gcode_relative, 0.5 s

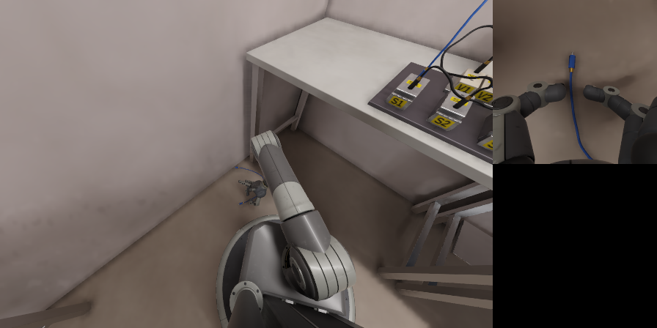R 424 250 60, -26 51 -82, 83 55 7, 23, tips 0 -24 158, 30 125 157, 0 22 160, -30 125 157. Base. Head 13 57. Camera 8 172 1145, 53 12 -84, 22 -98 0

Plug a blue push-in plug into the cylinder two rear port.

G91 G1 X-16.9 Y24.1 Z-23.3 A0.0 B0.1 C-0.6 S22.4
